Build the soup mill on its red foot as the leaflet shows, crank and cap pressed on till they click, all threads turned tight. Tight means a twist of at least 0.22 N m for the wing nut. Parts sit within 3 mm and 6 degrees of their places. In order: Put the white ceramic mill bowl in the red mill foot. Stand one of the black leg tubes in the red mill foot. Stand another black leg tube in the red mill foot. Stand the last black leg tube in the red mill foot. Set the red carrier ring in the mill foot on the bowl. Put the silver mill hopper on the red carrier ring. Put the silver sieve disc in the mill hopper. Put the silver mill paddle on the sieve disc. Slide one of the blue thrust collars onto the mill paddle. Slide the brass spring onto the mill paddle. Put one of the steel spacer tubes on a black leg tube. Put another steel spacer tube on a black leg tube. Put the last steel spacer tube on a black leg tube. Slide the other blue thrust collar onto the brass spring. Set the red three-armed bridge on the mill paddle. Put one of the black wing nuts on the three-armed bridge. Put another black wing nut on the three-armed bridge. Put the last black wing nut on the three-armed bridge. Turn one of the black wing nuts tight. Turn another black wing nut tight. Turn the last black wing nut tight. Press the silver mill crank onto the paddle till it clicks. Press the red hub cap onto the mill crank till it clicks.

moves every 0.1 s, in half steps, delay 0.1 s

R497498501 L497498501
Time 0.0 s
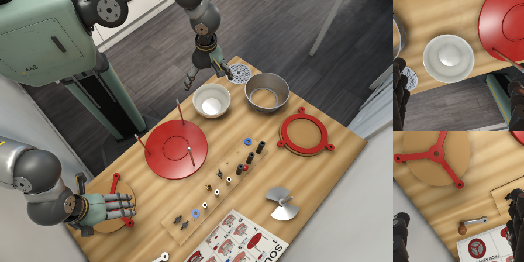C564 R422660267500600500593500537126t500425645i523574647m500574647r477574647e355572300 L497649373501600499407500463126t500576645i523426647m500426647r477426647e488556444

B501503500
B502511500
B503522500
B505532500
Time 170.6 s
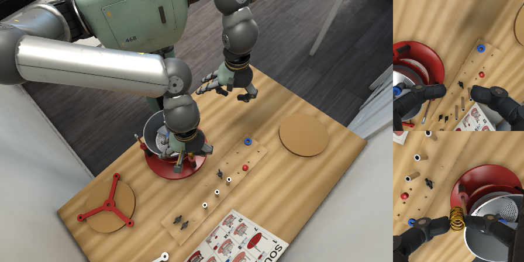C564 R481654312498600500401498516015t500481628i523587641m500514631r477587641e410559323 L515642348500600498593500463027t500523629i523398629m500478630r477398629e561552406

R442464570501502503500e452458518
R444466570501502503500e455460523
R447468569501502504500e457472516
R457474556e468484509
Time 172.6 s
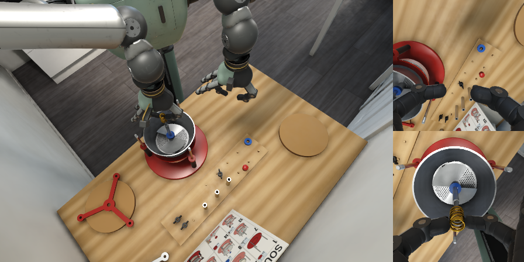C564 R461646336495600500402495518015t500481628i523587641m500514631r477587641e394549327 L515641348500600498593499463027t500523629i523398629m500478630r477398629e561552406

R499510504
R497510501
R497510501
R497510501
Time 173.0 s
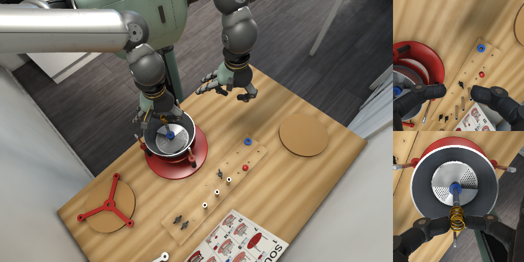C564 R461649336495600500402495518015t500481628i523587641m500514631r477587641e395551325 L515641348500600498593499463027t500523629i523398629m500478630r477398629e561552406

R497510501
R497510501
R497510501
R497510501
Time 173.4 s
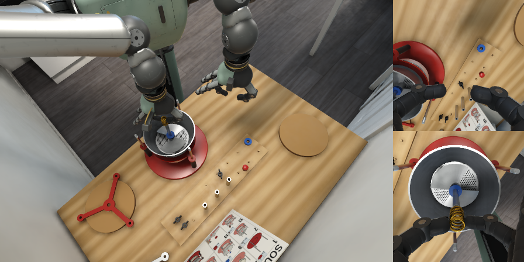C564 R461651336495600500402495518015t500481628i523587641m500514631r477587641e396552325 L515641348500600498593499463027t500523629i523398629m500478630r477398629e561552406

R499510502
R499510502
R497508501
R497504503
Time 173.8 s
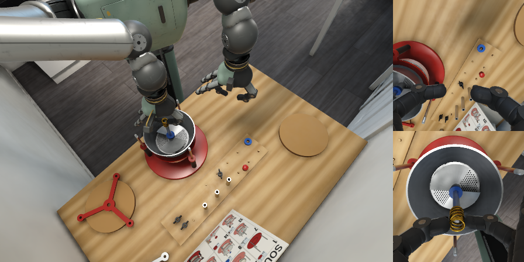C564 R461654336495600500402495518015t500481628i523587641m500514631r477587641e396553324 L515641348500600498593499463027t500523629i523398629m500478630r477398629e561552406

hold
hold
hold
R498526499
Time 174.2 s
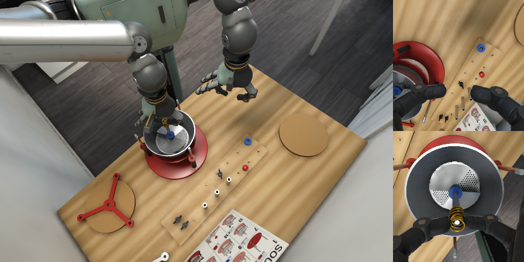C564 R461654336495600500402495518015t500481628i523587641m500514631r477587641e396554324 L515641348500600498593499463027t500523629i523398629m500478630r477398629e561552406

R498550499499500502500
R498558499
R500550500t500502500m500493496e518524489
R497530501
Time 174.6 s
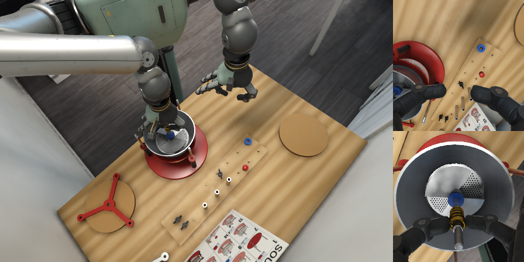C564 R461666335494600500402494518015t500481628i523587641m500514631r477587641e401560320 L515642348500600498593500463027t500523629i523398629m500478630r477398629e561552406

hold
hold
hold
Ri500503498m500496498r500503498
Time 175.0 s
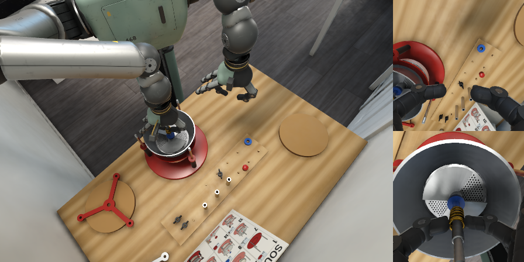C564 R461667336494600500402494518015t500481629i523587641m500513630r477587641e401560320 L515641348500600498593499463027t500523629i523398629m500478630r477398629e561552406

Rt500501500i500501499m500499500r500501499
Rt500499500i500501500m500501500r500501500
hold
Rt500499500m500500499
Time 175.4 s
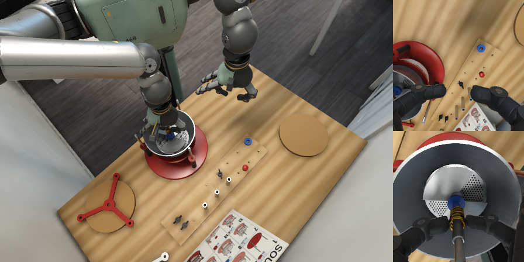C564 R461667335494600500402494518017t500480629i523587642m500515631r477587642e401560320 L515641348500600498593500463027t500523629i523398629m500478630r477398629e561552406

Rt500498500i500501500m500501500r500501500
Rt500496500i500498501m500503500r500498501
Rt500493500i500504497m500509500r500504497
Rt500495500i500510493r500510493
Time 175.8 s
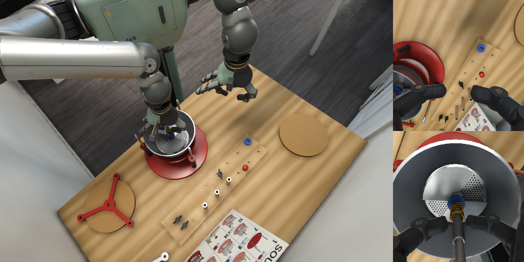C564 R461667335494600500402494518024t500477629i523585643m500518631r477585643e401560320 L515641348500600498593499463027t500523629i523398629m500478630r477398629e561552406

Rt500497500i500511492r500511492
Ri500514489r500514489
hold
R499494502
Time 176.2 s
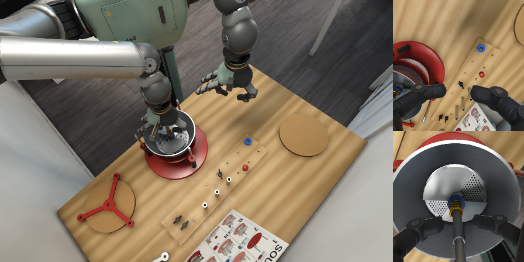C564 R461667335494600500402494518033t500474629i523597634m500524631r477597634e401560320 L515641348500600498593499463027t500523629i523398629m500478630r477398629e561552406

R499474502t500501500i500507494r500507494
R497450501i500504496r500504496
R497434503i500504496r500504496
R496434499500502500500t500502500i500501498m500498500r500502498
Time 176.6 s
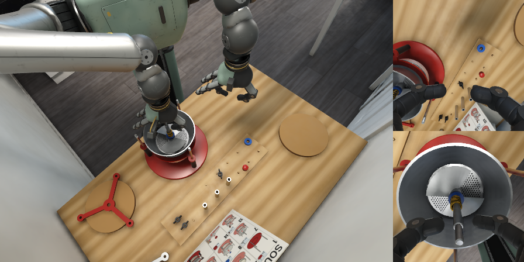C564 R461658335494600500402494518032t500474629i523602630m500524631r477602630e398555323 L515641348500600498593500463027t500523629i523398629m500478630r477398629e561552406

R490454472501510498500i500500501m500497499r500500501
R483480442501520498500t500501500i500501500m500499500r500501500
R477506419501528498500m500498499r500499501
R476522409501532498500t500503499i500496504m500495498r500497502e480522483
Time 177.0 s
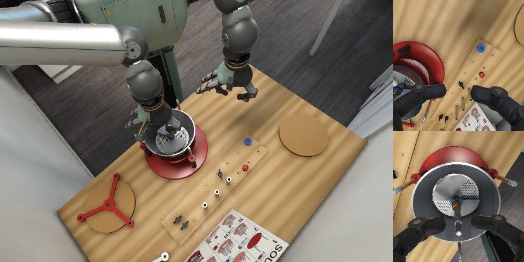C564 R459652327495600500404495528029t500476629i523603629m500522630r477602629e393554324 L515641349500600498593499463027t500523629i523398629m500478630r477398629e561553406

R483530407501536498500t500499500i500499500m500499500r500500499e491526482
R495530410499536497500t500501500m500501501r500501499
R507530418496536499500i500502498
R518530422496536499500
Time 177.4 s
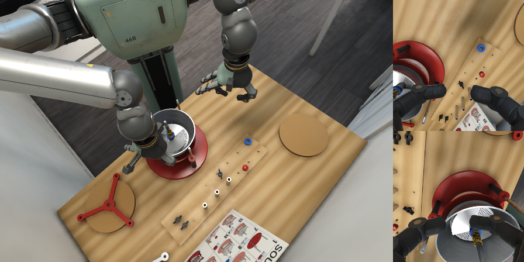C564 R458659304497600502417496556027t500476629i523599632m500521630r477603629e391561319 L515641348500600498593499463027t500523629i523398629m500478630r477398629e561552406

R534532427496536499500
R545532432497536497500
R557534440497538497500
R563536447499536497500i500503497
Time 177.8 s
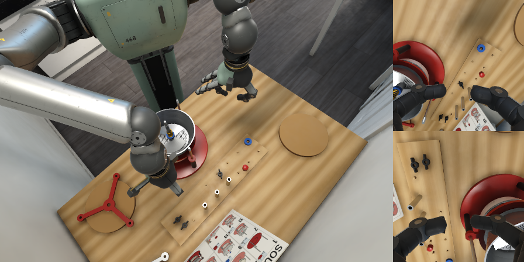C564 R466666290498600502433497574027t500477629i523600631m500522631r477603629e399567316 L515641348500600498593499463027t500523629i523398629m500478630r477398629e561552406

R569548455499532497500
R570558464496530499500
R574558471496528499500t500499500
R572552477497524497500
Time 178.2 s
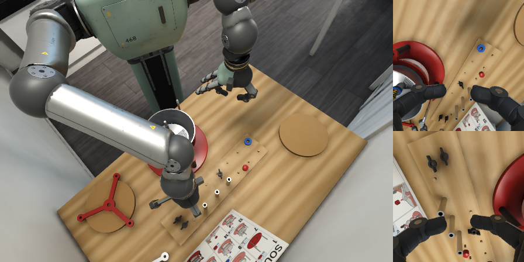C564 R483679280499600502456498590027t500477629i523600631m500522631r477603629e423583317 L515641348500600498593499463027t500523629i523398629m500478630r477398629e561552406

R550546487497516497500
R525540495498508499500
R506524500498504499500
hold
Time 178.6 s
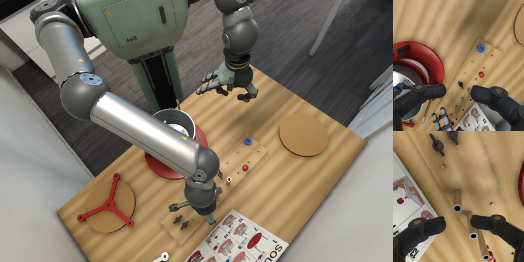C564 R491688278500600501463499593028t500476629i523600631m500522631r477603629e433592320 L515641348500600498593500463027t500523629i523398629m500478630r477398629e561552406

hold
hold
R497508503
R497520503500498500500
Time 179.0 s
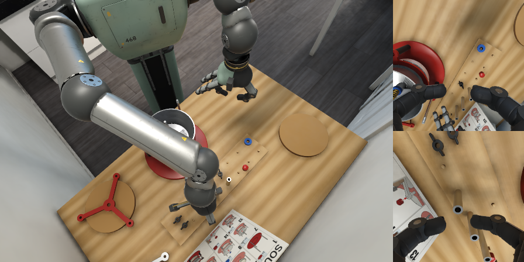C564 R491688278500600500463500593028t500476629i523600631m500522631r477603629e432593320 L515641348500600498593499463027t500523629i523398629m500478630r477398629e561552406

R495526503
R495526503
R495526503
R497522503
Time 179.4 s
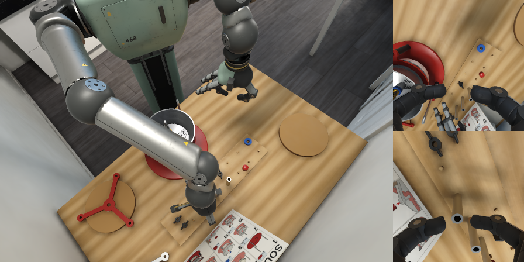C564 R491695278500600500463499593028t500476629i523600631m500522631r477603629e433596320 L515641348500600498593500463027t500523629i523398629m500478630r477398629e561552406

R497512503
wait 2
Rt500502500i500502498m500498500
Rt500505500m500495500
R497498501
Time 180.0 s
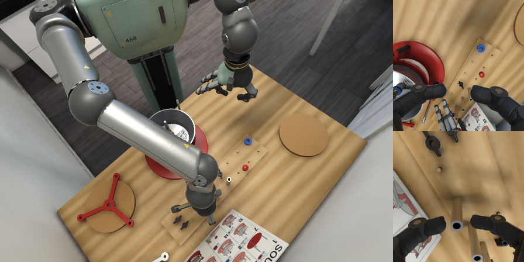C564 R491696278500600500463500593026t500477629i523600632m500521631r477603629e433598320 L515641348500600498593500463027t500523629i523398629m500478630r477398629e561552406

Rt500504500i500503497m500495500
R497498503t500503500m500495500
Rt500503500m500495500
Rt500503500m500495500
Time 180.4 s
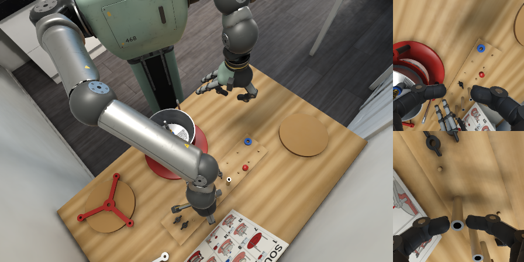C564 R491696278500600500463500593017t500481629i523599632m500515631r477603629e433598320 L515641348500600498593500463027t500523629i523398629m500478630r477398629e561552406

Rt500504500m500496500
Rt500501500m500499500
Rt500501499i500503497m500497498r500499501
Rt500503497i500500499m500493496r500494505
Rt500505497i500497503m500491495
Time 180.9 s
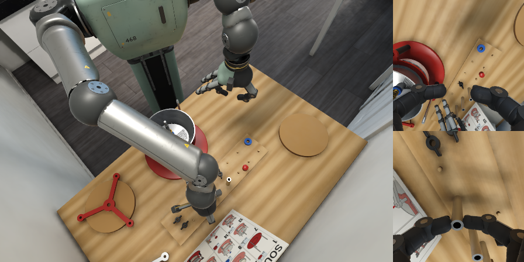C564 R491696278500600500463500593010t500483629i523598633m500511630r477601630e433598320 L515641348500600498593500463027t500523629i523398629m500478630r477398629e561552406

R497496503i500495504r500494505
R497484503t500506498i500495504m500491496r500494505
R496472501i500495504r500494505
R496468501t500506497i500496503r500493505
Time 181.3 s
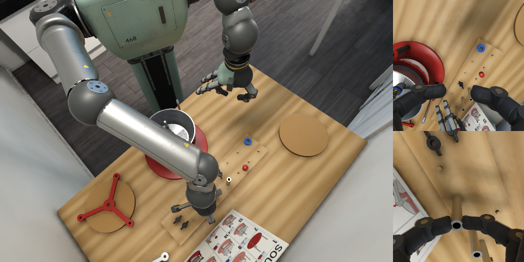C564 R491694278500600500463500593009t500484629i523593637m500511630r477595636e433597320 L515641348500600498593500463027t500523629i523398629m500478630r477398629e561552406

R497470503i500497502m500491495r500494504
R497482503
Rr500496502
Ri500499501r500496502
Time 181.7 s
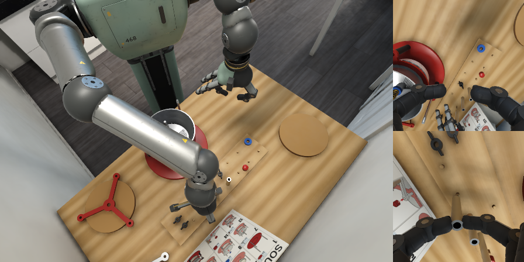C564 R491690278500600500463500593009t500484629i523589640m500511631r477588641e432593320 L515641348500600498593500463027t500523629i523398629m500478630r477398629e561552406

Ri500498501r500496502
R495494503i500499500r500496502
R497472503r500495502
R494446505
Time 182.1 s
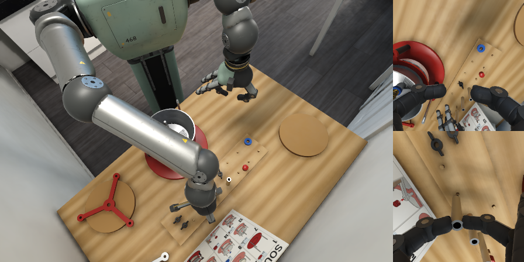C564 R491689278500600500463500593009t500484629i523584643m500511631r477583643e432593320 L515641348500600498593500463027t500523629i523398629m500478630r477398629e561552406

R482430517r500496502
R469420530e456434492
R464414535502500501500
R462412534
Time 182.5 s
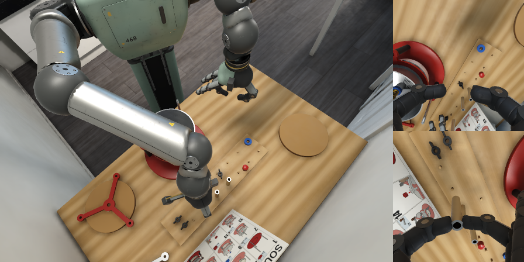C564 R486671283500600500463500593009t500484629i523583644m500511631r477579645e423578319 L515641348500600498593500463027t500523629i523398629m500478630r477398629e561552406

R456420541
R446434550e436438505
R437450560504500501500e427444504
R428464567e420462500
